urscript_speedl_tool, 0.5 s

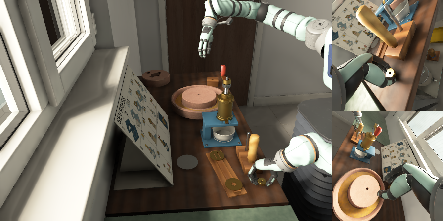R 155 410 1152, 0 100 0, -55 0 -84, 35, tips 13 16 105, 17 63 106, 3 63 105. L 269 649 611, 0 100 0, 88 0 -47, 19, tips 13 -24 104, 18 -57 105, 3 -54 105. Base. Camera 661, -3 52 86, 100 5 0

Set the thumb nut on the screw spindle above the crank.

speedl(in_tool([0.000, 0.000, 0.000, 0.00, 0.00, 0.00]), a=5) # right
rq_move(146) # right
set_thumb([0.000, 0.000, 0.000]) # right
set_index([0.000, 0.000, 0.000]) # right
set_middle([0.000, 0.000, 0.000]) # right
speedl(in_tool([0.001, 0.001, -0.043, 0.00, 0.00, 0.00]), a=5) # left
rq_move(241) # left
set_thumb([-0.002, 0.012, 0.004]) # left
set_index([0.000, -0.007, 0.000]) # left
set_middle([-0.001, -0.006, 0.001]) # left
set_base([0.000, 0.000, 0.000])
